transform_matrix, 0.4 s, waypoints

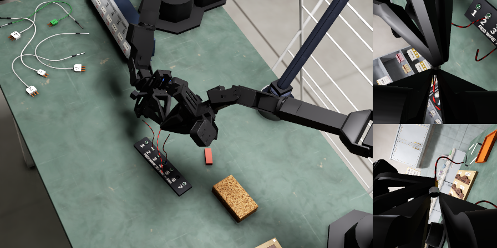R 372 -16 159, 20 98 7, 40 -2 -92, 8. L 385 6 173, 67 -37 -64, -37 59 -72, 5. Camera 817 582 1227, -37 -43 -82, -84 53 10
right matrix: 0.896 0.397 0.200 0.372 -0.209 -0.019 0.978 -0.016 0.392 -0.917 0.066 0.159; gripper: 0.008
left matrix: -0.648 -0.366 0.668 0.385 -0.717 0.589 -0.373 0.006 -0.257 -0.721 -0.644 0.173; gripper: 0.005

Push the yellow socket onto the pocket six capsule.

right gripper: 0.004
left matrix: -0.647 -0.362 0.670 0.385 -0.716 0.591 -0.372 0.006 -0.261 -0.721 -0.642 0.173; gripper: 0.020
